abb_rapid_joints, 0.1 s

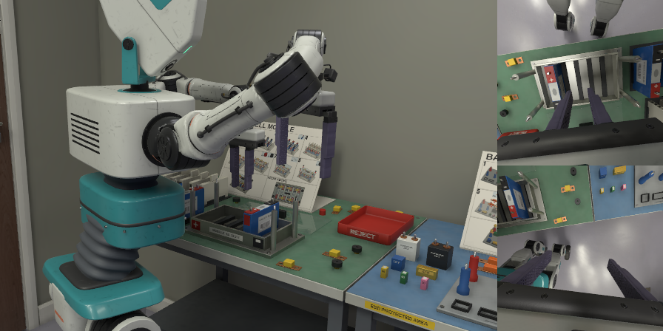R joints -2 116 32 122 -52 99 -137, 297 -325 1128, 0 0 -100, 0 -100 0, 128. L joints 101 21 -92 103 -80 89 -82, 409 41 980, 1 -1 -100, -29 96 -1, 35. Torso joints 359. Base. Camera -478 -1123 1399, 60 76 -24, 79 -61 3
T_ROB_R: MoveAbsJ [-1.6,116.0,32.2,122.1,-51.6,98.8,-136.8], vmax, fine, tool0;
T_ROB_R: g_MoveTo 128.0;
T_ROB_L: MoveAbsJ [100.9,21.5,-92.4,103.1,-80.4,88.9,-81.6], vmax, fine, tool0;
T_ROB_L: g_MoveTo 34.8;
Set_torso [359.2];
Set_base [0.0,0.0,0.0];

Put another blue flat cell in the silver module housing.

T_ROB_R: MoveAbsJ [-1.6,116.0,32.2,122.3,-51.7,98.6,-136.8], vmax, fine, tool0;
T_ROB_L: MoveAbsJ [100.6,30.9,-92.8,111.8,-80.8,89.1,-82.4], vmax, fine, tool0;
T_ROB_L: g_MoveTo 37.8;
Set_torso [360.3];
Set_base [0.0,-0.1,0.0];
